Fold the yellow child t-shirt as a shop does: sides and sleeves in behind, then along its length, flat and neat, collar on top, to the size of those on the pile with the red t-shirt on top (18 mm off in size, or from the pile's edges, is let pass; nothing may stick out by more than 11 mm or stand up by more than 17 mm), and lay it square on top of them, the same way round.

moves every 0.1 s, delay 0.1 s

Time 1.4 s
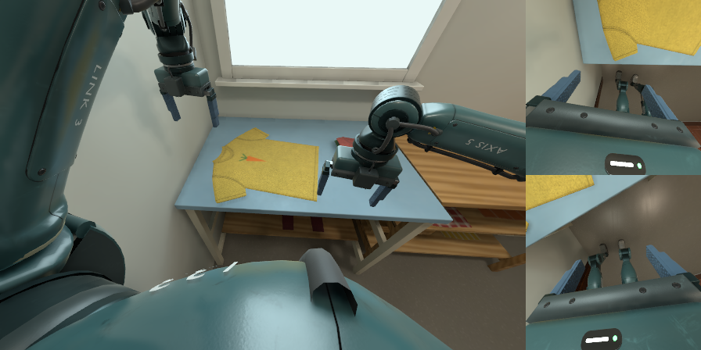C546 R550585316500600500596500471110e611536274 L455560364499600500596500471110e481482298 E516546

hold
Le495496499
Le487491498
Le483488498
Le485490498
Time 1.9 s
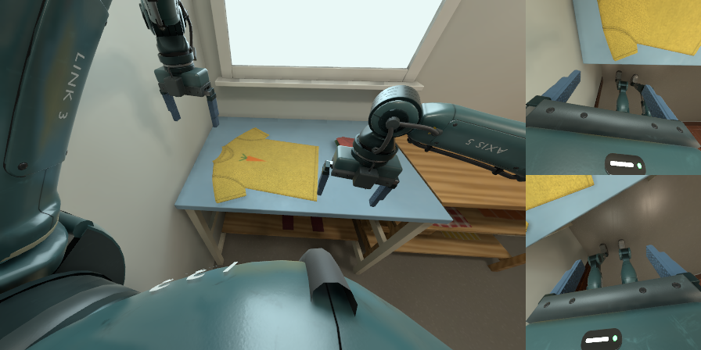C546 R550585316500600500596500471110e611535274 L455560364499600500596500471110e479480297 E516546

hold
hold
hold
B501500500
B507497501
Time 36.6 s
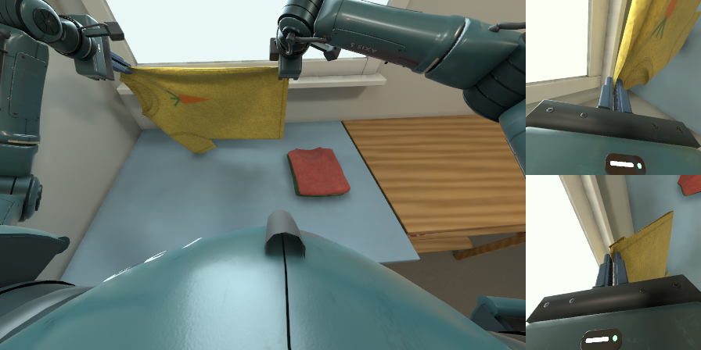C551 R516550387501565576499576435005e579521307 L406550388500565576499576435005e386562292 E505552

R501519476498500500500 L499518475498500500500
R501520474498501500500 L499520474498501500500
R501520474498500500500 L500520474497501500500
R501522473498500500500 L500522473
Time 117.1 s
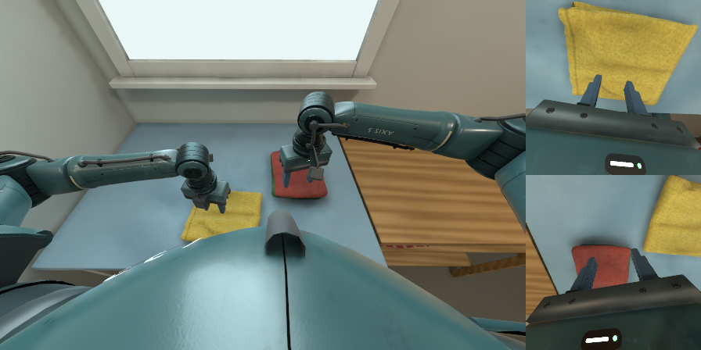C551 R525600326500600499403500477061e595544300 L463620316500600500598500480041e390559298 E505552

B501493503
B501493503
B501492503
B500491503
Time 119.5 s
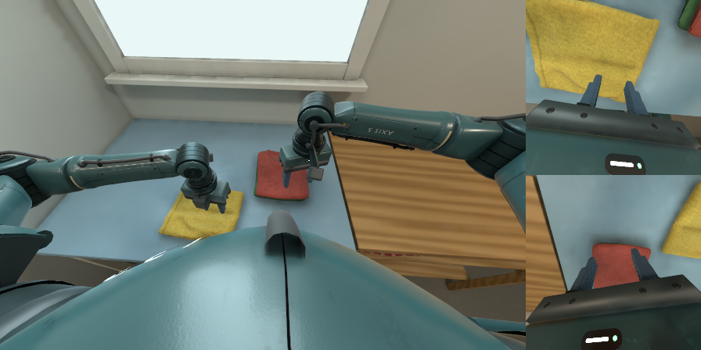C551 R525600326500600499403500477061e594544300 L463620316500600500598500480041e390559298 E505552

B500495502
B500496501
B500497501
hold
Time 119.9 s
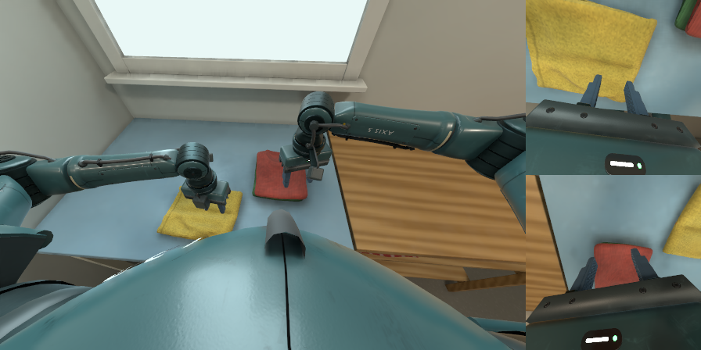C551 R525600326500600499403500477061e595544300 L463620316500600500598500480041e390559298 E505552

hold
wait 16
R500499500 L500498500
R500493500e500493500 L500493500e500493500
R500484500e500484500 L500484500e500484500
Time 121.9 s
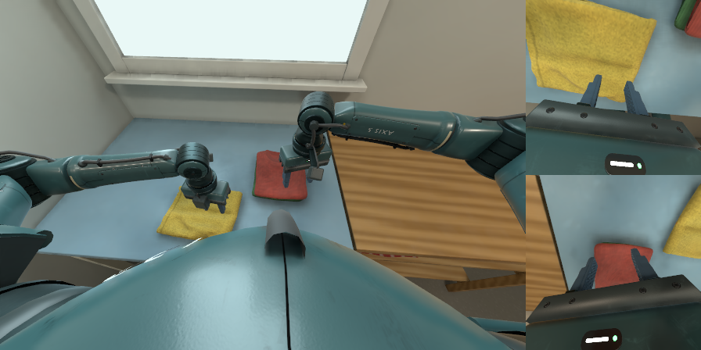C551 R525600326500600499403500477061e595544300 L463620316500600500598500480041e390559298 E505552

R500477500e500477500 L500478500e500478500
R500476500e500477500 L500476500e500477500
R500478500e500478500 L500478500e500478500
R500484500e500483500 L500484500e500482500
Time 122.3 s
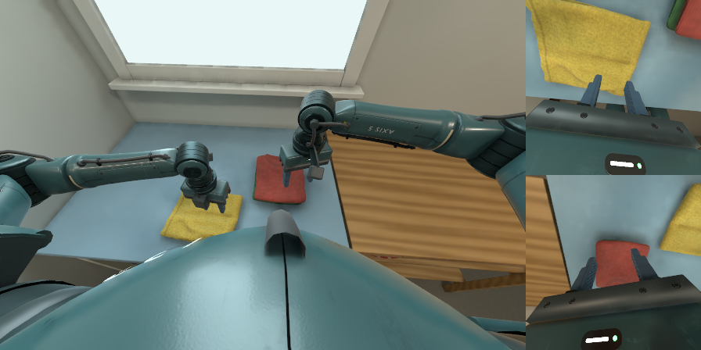C551 R525599326500600499403500477061e595543300 L463620316500600500598500480041e390559298 E505552

R500493500e500490500
Re500498500 L500499500
hold
hold
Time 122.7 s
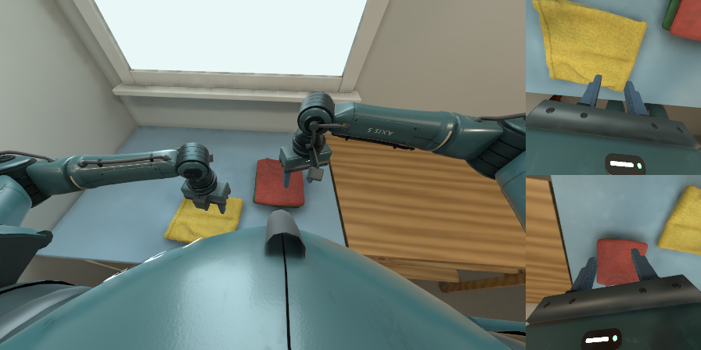C551 R525600326500600499403500477061e595544300 L463621316500600500598500480041e390559298 E505552

hold
hold
R498500498499500501500
R495501495497500503500
R490503490495501506500e501502499
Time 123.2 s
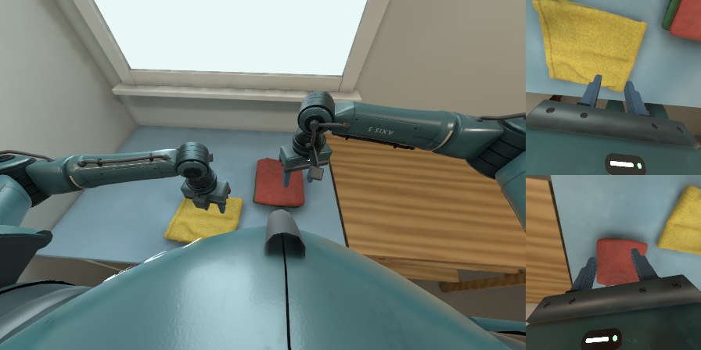C551 R525600326500600499403499477061e595544300 L463620316500600500598500480041e390559298 E505552

R484504485493502509500e500504499
R479503480490503512500e502505498
R474501475487504514500e501507498
R469498471484505517500e501507498
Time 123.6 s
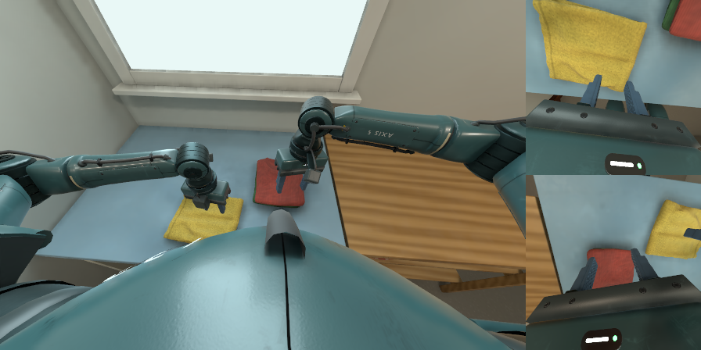C551 R518601320487599489403485480061e595545300 L463620316500600500598500480041e390559298 E505552

R464494469482507520500e502509497
R462489468479510522500e502511496
R460481469476512523500e503512495
R459475473474515523500e503512495
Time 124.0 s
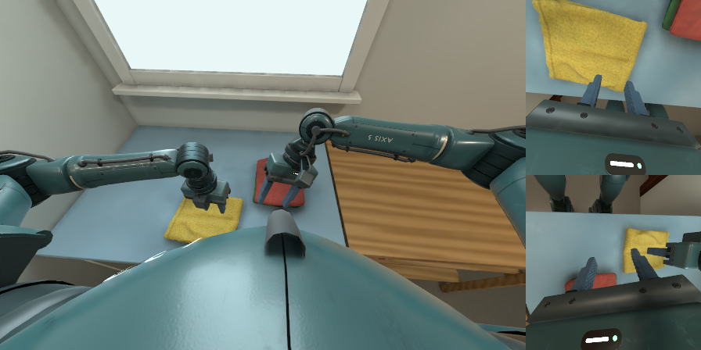C551 R504599308460586469410457497061e596549298 L463620316500600500598500480041e390559298 E505552

R459469480472518523500e503512495
R462464489470521523500e503513494
R465460499468524522500e505515492
R469461510466526520500e504516492
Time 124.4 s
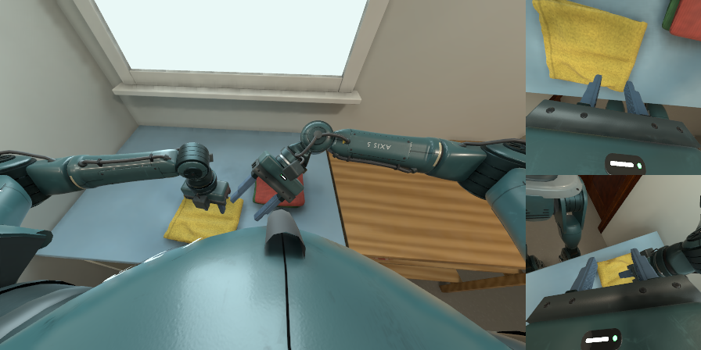C551 R487587299426552457433437539061e597554296 L463621316500600500598500480041e390559298 E505552

R474465521463528517500e503516492
R481472532461530514500e503516491
R488483540459531511500e504516490
R495497544458531507500e503516490
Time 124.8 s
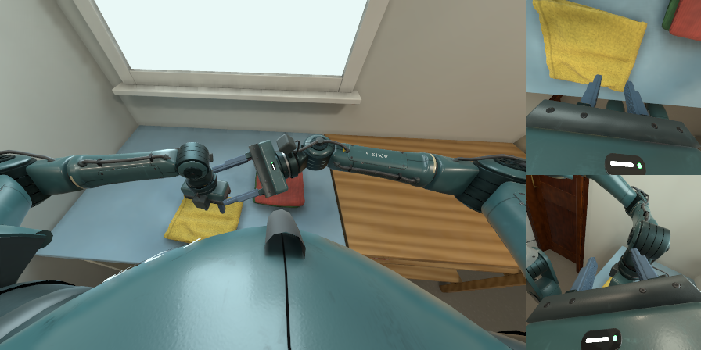C551 R476573307404512476474458587061e598560293 L463620316500600500598500480041e390559298 E505552

R501512545456531503500e503516490
R506525542456529500500e503515490
R511538536457527498500
R515548527458525495500
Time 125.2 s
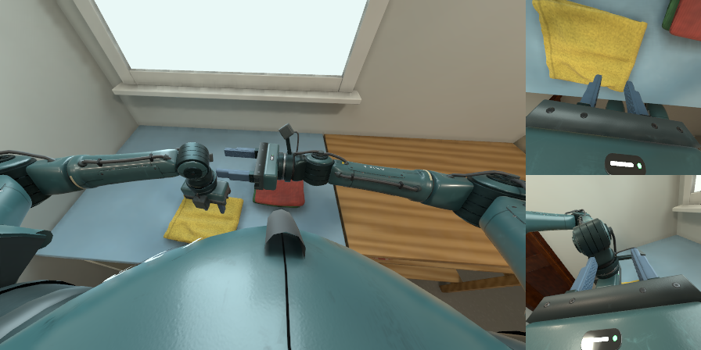C551 R476577325402503517518517597061e599566289 L463620316500600500598500480041e390559298 E505552

R518556516458523492500e502512490
R516559500458519491500e501513490
R510559480458515491500
R501552463460512492500e494514495
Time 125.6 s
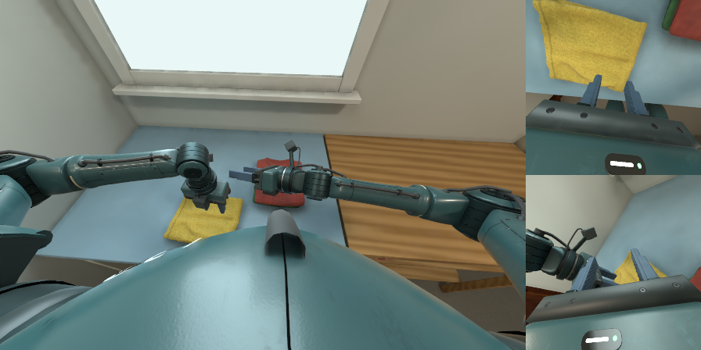C551 R483599332413530539549563560061e600571285 L463620316500600500598500480041e390559298 E505552

R495542454465510492500e491514497
R494532454471509493500e490512498
R495525457475508494500e491511498
R497519462479507495500e492509498
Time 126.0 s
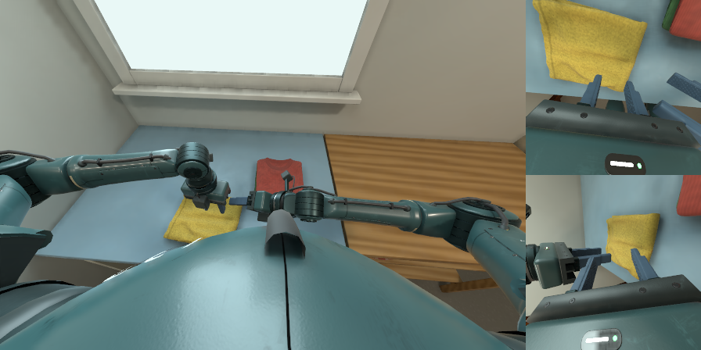C551 R482617315423556531562577514061e597577283 L463620316500600500598500480041e390559298 E505552

R499515469484505496500e494507498
R500510476488504496500e495505499
R500507484492503497500e496504499
R500504490495502498500e497502500
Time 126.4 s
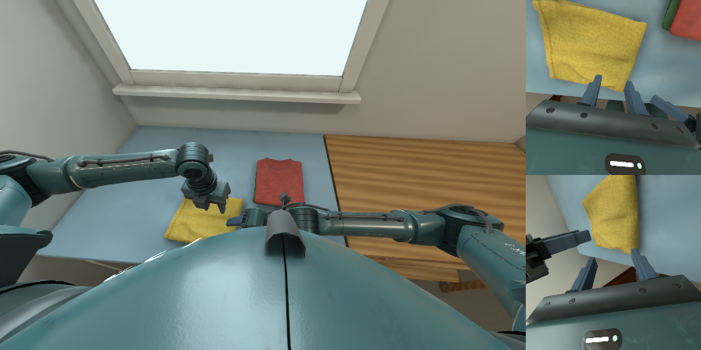C551 R481623302429566522566574491061e594581282 L463621316500600500598500480041e390559298 E505552

hold
hold
hold
L501499505500507501500
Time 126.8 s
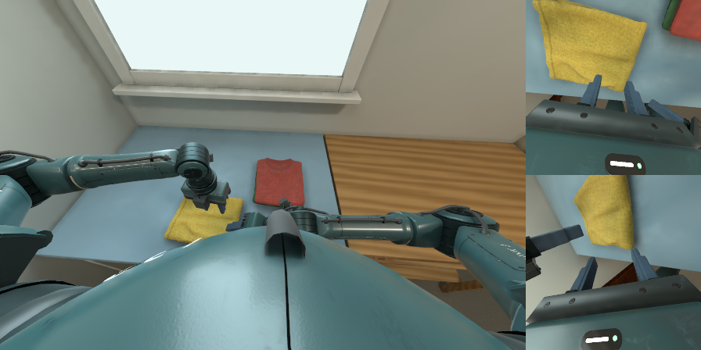C551 R481625299431570520568572485061e594581282 L463621316500600500598500480041e390559298 E505552

L503498510500514501500
R500500500 L503498513499517501500
L503498513499517502500
L503498512499517502500
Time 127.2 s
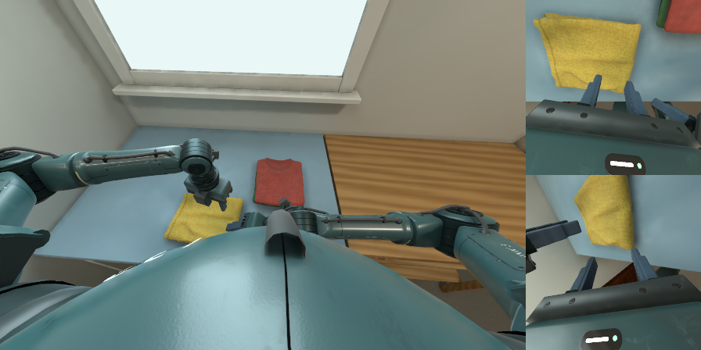C551 R481625299431569520568572485061e594581282 L464620319498600500594501465041e392558300 E505552

L503498511500517501500
L503498511500517501500
R500500500500500500497 L503499511500517502500
L503499511499517502500
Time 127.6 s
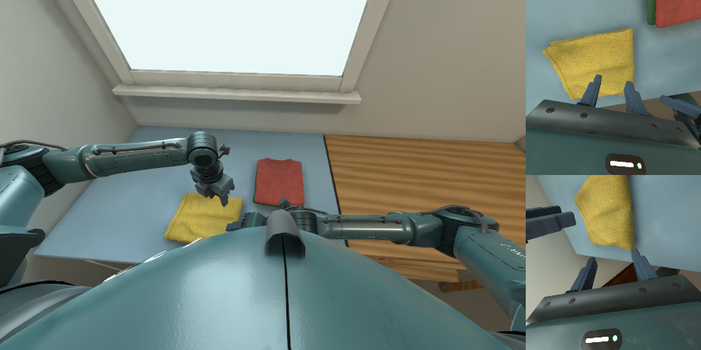C551 R481625299431569520568572485061e594581282 L465619324496600500582503443041e395557303 E505552

L503499510499517501500
L502499509499517501500
L502500509500517501503
L502500508500517502500
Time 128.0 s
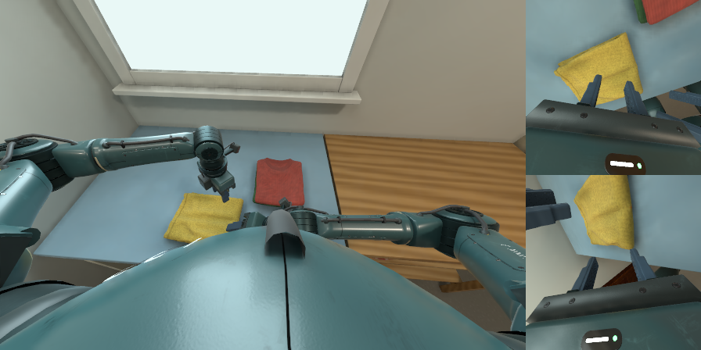C551 R481625299431569520568572485058e594581282 L467619328494600500565504424041e398556306 E505552

L502500508500517502500
L502500507499517502500
L502500506499517502500
L502500505498517502500
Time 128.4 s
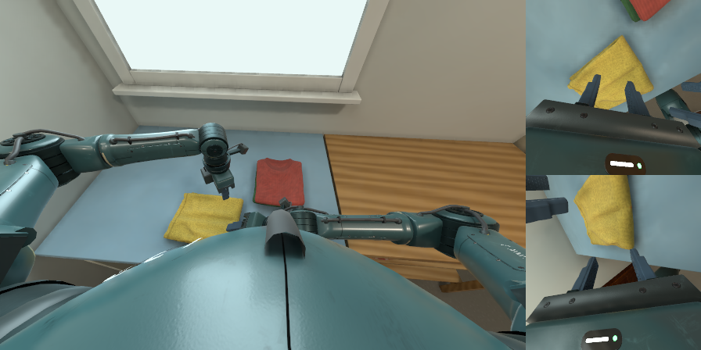C551 R481625299431569520568572485058e594581282 L468619332492600501545505411044e400555308 E505552

L502500505497518503500
L503501504497518504500e510495508
L504501503497518504500e512494509
L505501503497518504500
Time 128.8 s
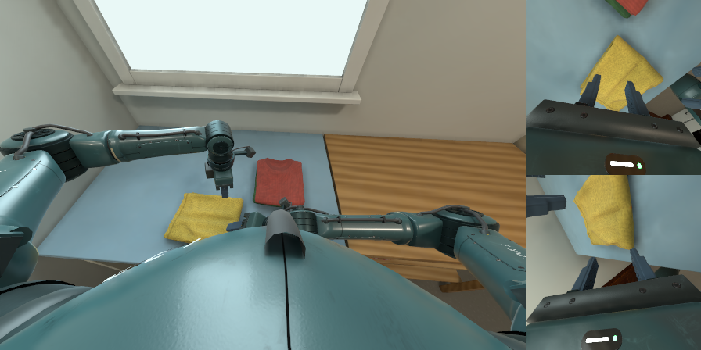C551 R481625299431570520568572485058e594581282 L469619334488599500520503402044e404554310 E505552

L506502503497518504500
L507503503497517504500
R500500500500500500497 L508502503496518504500
L508502502496518504500
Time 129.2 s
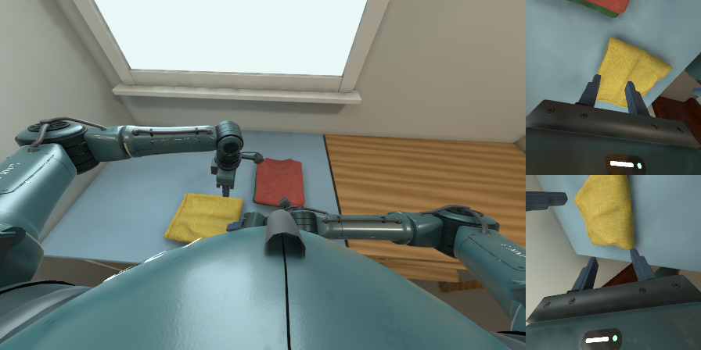C551 R481625299431569520568572485058e594581282 L471620335482598500494499400044e409553314 E505552

L508503502497518504500
L508504501497518504500
L509504501497518504500
L508504501497518504500
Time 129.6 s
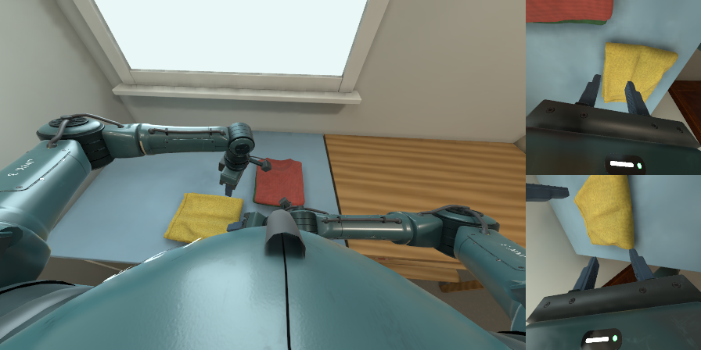C551 R481625299431570520568572485055e594581282 L474621335476597500469493405044e416553316 E505552

L508504501497518503500
R499501500 L508503501497518503500
R499502500500500500497 L508504500496518504500
R500502500 L508504500496518504500
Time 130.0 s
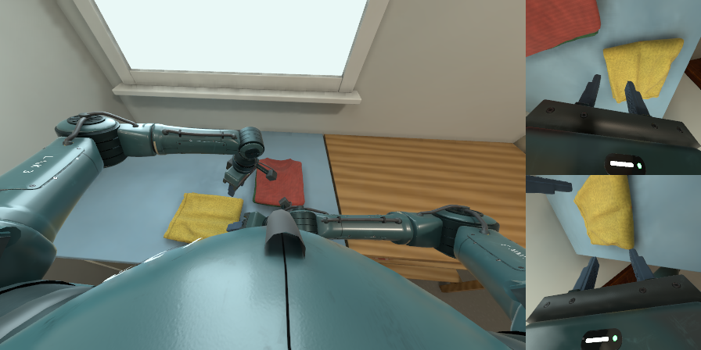C551 R481625299431570520568572485055e594581282 L478623336472596503446487417044e421553318 E505552

R500502500 L507504500497517504500
R500503500 L506504500497517505500
R499503500 L505504499495516505500e515496504
R499504500 L504503498494515507500
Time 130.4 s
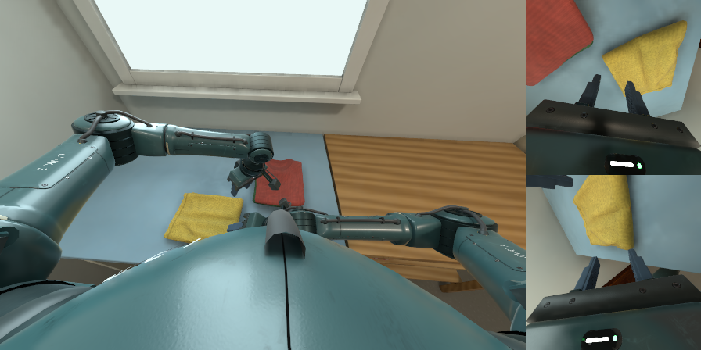C551 R481626299431570520568572485052e593582282 L481624336467594506428479434044e427553320 E505552

R499504500 L504503497493513508500
R499505500 L504504496493512509500
R499505500500500500497 L504504496492512509500
R499505500 L504505496492513508500
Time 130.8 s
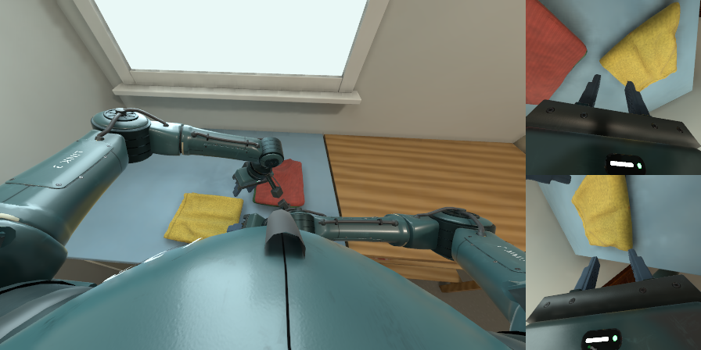C551 R481627299431569520568572485052e593583282 L482626335459591505420467450044e435552321 E505552

R499505501 L504505496492513508500
R499505501 L504505495493513509500
R499506500 L503505496493512509500
R499506500 L503505496493512509500
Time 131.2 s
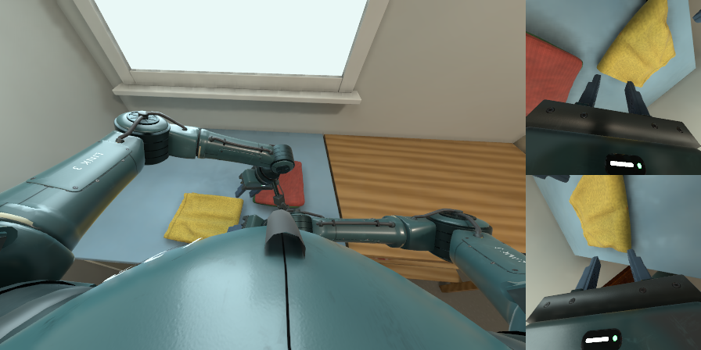C551 R480629299431570520568572485049e592584281 L484628333449586504418452469044e443554321 E505552

R499506500500500500497 L502505496493512509500
R498506500500500501497 L503506496492513508500e521498499
R498507500 L502506498492513508500e523494499
R499507501500500500500 L501505499493512509500
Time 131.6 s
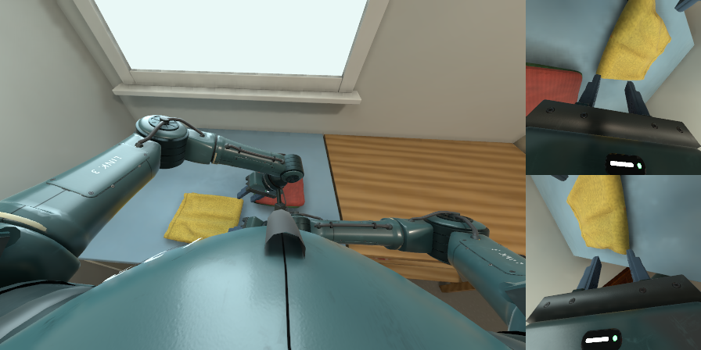C551 R480632299431569520568572485046e592585280 L485630331438579506421439489044e451555320 E505552

R499506501 L500506499493512509500
R498507500 L500508500494510507500
R498507500 L500508500496507504500
R499508500 L500510500498504502500
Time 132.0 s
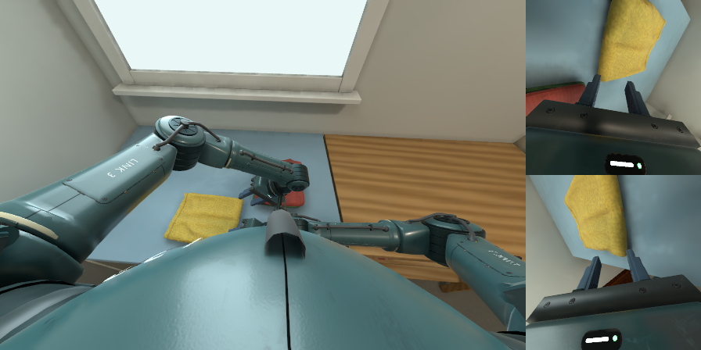C551 R479635299431569520568572485046e591586280 L485632331430571510430430510044e459556318 E505552

R499508501500500500497 L500511500
R499508501 L500513500
R498506500 L500512500
R499504500 L500508500
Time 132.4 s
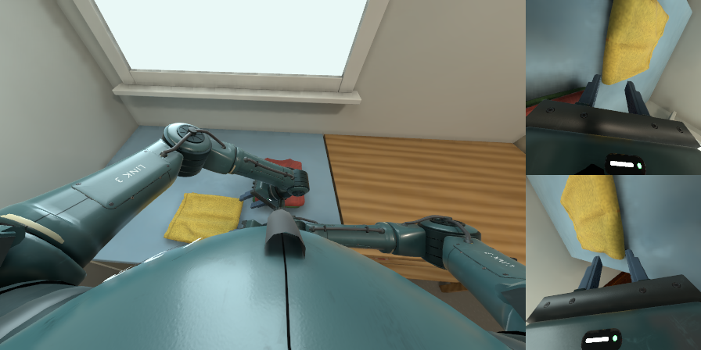C551 R479638299430569520568572485043e590587279 L485637331429569511432428515044e461559317 E505552

L500503500
hold
hold
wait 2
R498501500 L498500500
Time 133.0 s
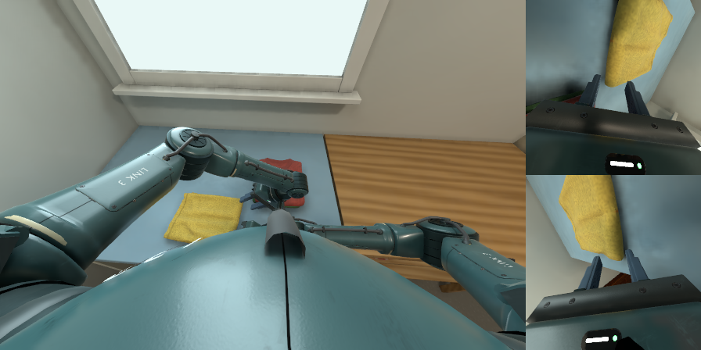C551 R478639299431569520568572485043e589588279 L485639331429570511432428515044e461560316 E505552

R496502501 L496501501
R494503501 L494503502
R494503501 L493504502
R494504501 L493504501
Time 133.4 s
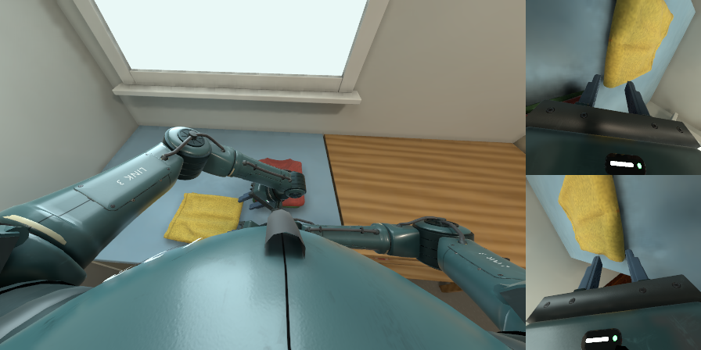C551 R477640300430569520568572485043e588588279 L483640331429570511432428515044e460560316 E505552

R493505501 L493504501
R493506501 L493506501
R494506501e493501504 L494507501
R496506501e495500503 L495507501
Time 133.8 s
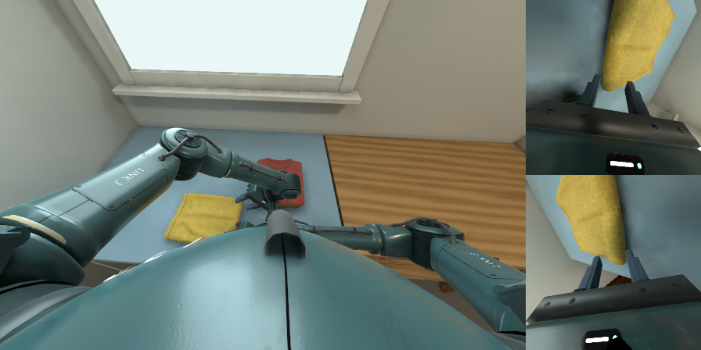C551 R474642300431569520568572485043e585590279 L481642332429569511432428515044e458561317 E505552

R497506501 L497506501
R498506500 L498505501
R499505500 L499505500
L499503500
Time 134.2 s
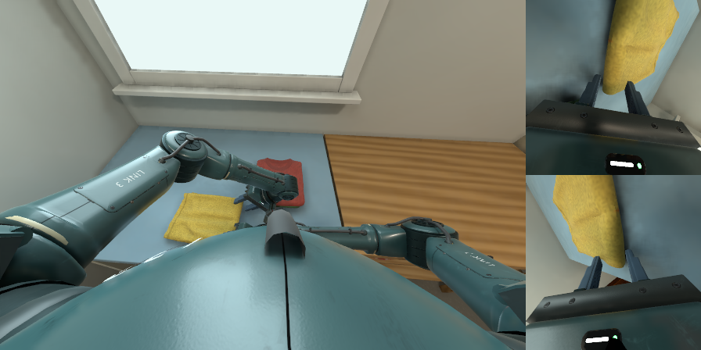C551 R473645300430569520568572485043e583590280 L479645332429570511432428515044e458562316 E505552

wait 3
L500500500
R500501500
L500501500
R499502500
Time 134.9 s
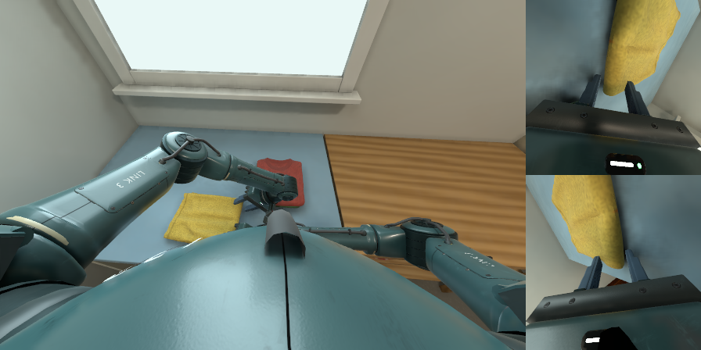C551 R473645300431569520568572485043e583590280 L479645332429570511432428515044e458563316 E505552

L500502500
R500501500
R500501500
R500502500 L500501500
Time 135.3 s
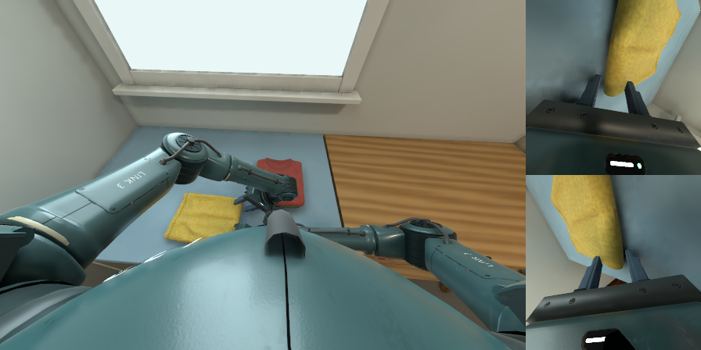C551 R473646300431569520568572485043e583591280 L479646332429569511432428515044e458563316 E505552

hold
R500501500
R500501500
R500502500
hold
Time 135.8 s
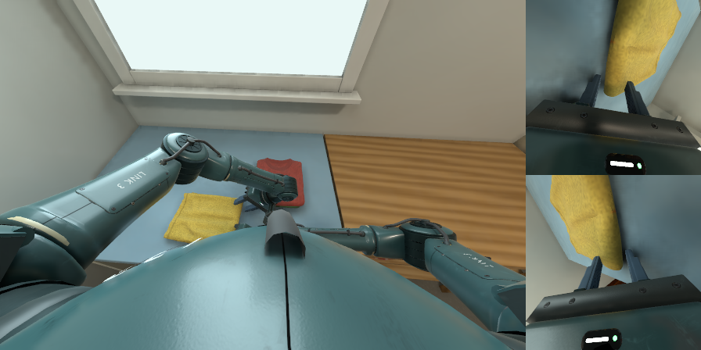C551 R473647300431569520568572485043e583591279 L479646332429569511432428515044e458563316 E505552

R500502500
hold
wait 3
R500502501499500499497 L500502500500500500496
R501502501499500499493 L500502500499500500492
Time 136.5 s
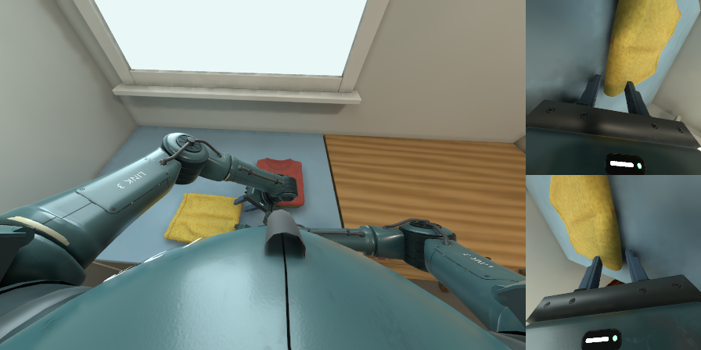C551 R473647300430569520568572486043e582591279 L479646332429569511432428515043e458563316 E505552

R500503501 L500502500
R499502500500500500496 L500502500500500501496
L499502500
R499501500500500500496 L499503500500500501496
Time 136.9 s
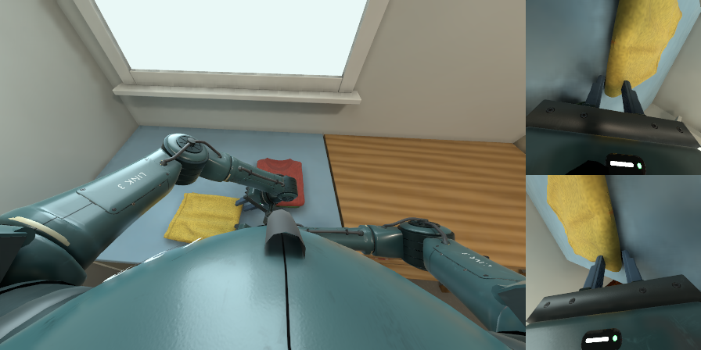C551 R473648301431570519568571485032e582591280 L479646332429570511432428515032e458563316 E505552

R499502501 L498503500
R498502501500500500496 L497504500500500501496
R498502501 L496504500
R498501500500500500495 L495504500499499502496
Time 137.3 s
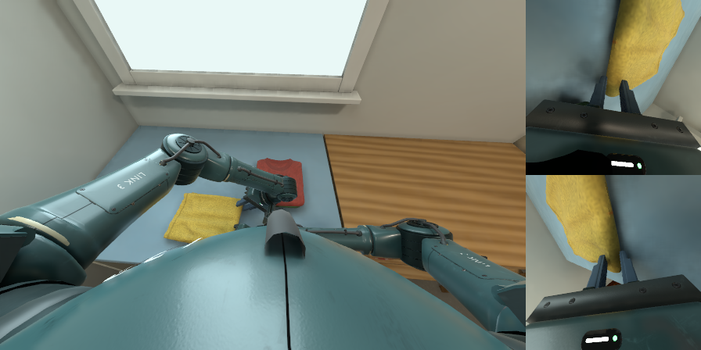C551 R472649301431570519568571485024e581591280 L479647332430570512431429515024e458563316 E505552

R498502500 L495503500499499502500
R498502501500501500496 L494504500500499502495
R499502501
R500502500500500500500 L495504500
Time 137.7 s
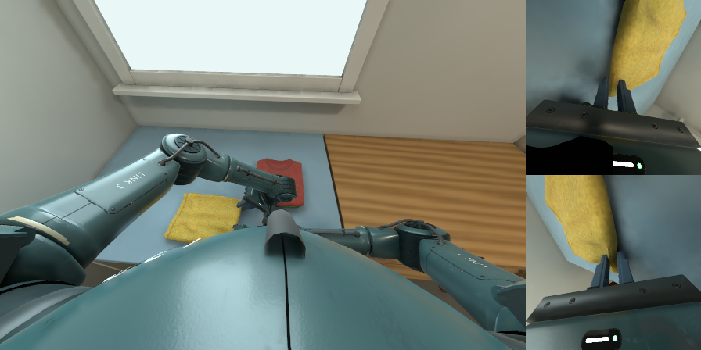C551 R471649301431570520568572485015e580592279 L479648332431571512430430515015e457564316 E505552

hold
R499501501500500500492 L495504500499499503492
R499501501500500500493 L495504500499499503492
R500502500 L496504500
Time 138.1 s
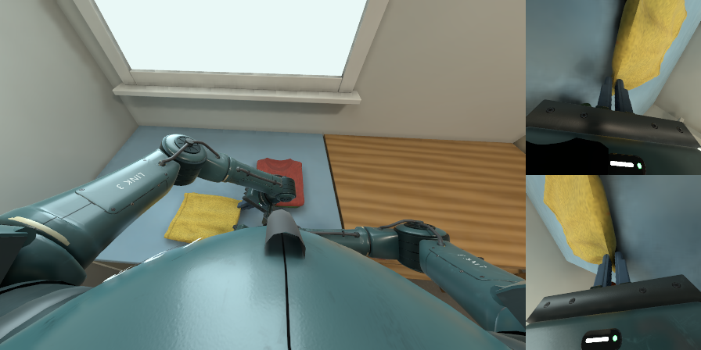C551 R471650301431570520568572485008e580592279 L479648332431571512430430515008e457564316 E505552

R501502500 L496504500499500503495
R501502500 L497505500
R501501500 L497505500500499503500
hold
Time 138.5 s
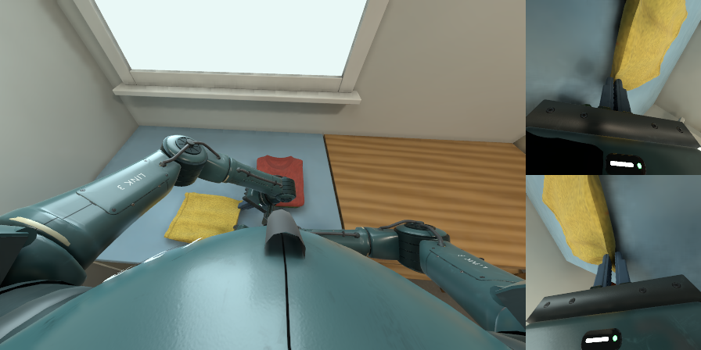C551 R471650301431570520568572485009e580592279 L479648332430571512431429516003e457564316 E505552

hold
hold
hold
hold
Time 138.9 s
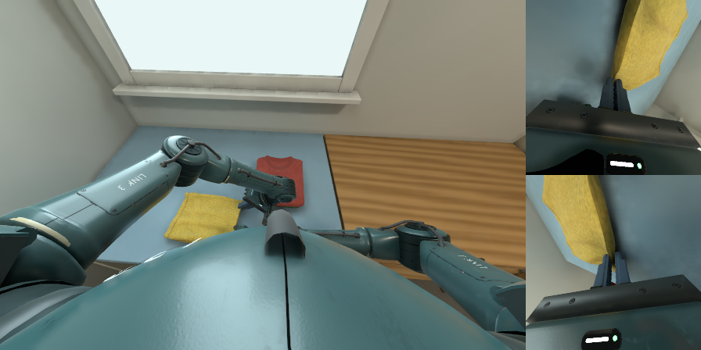C551 R471650301431570520568572485009e581592279 L479648333430571512431429515003e458564316 E505552

hold
hold
hold
hold
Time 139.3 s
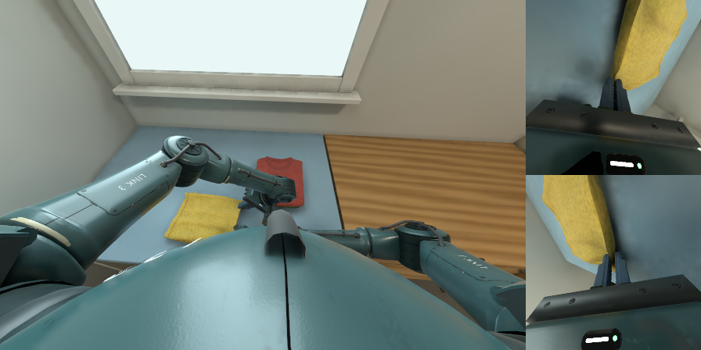C551 R471650301431570520568572485009e581592279 L479648333430570512431429514003e458564316 E505552

hold
hold
hold
hold
